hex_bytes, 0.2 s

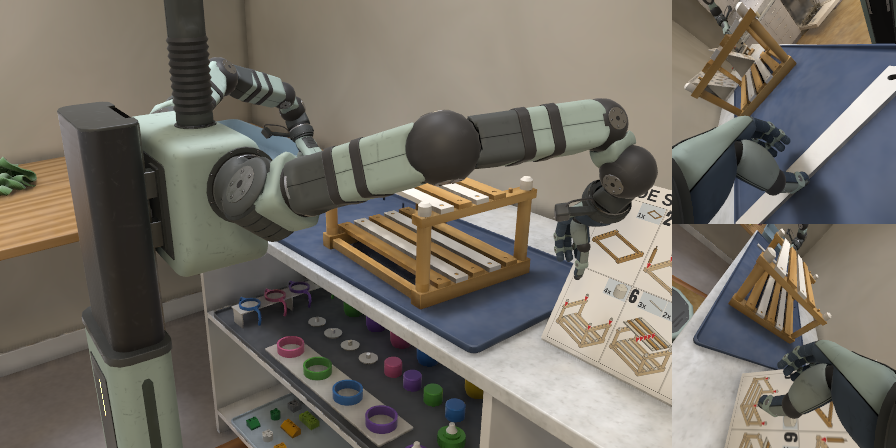R 351 459 955, -1 100 0, -11 -1 99, 42, tips 13 12 105, 18 66 105, 3 66 105, -11 67 102. L -81 578 1718, -3 100 -4, -60 1 80, 42, tips 12 -12 104, 18 -67 105, 4 -66 105, -11 -67 102. Base. Camera 634, -1 38 93, 100 2 0

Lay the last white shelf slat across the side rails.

8008008008008008007AC8008008008008008008008008008008008007FE7FB7FF8008008007C3800800800800800800800800800800800800800800800
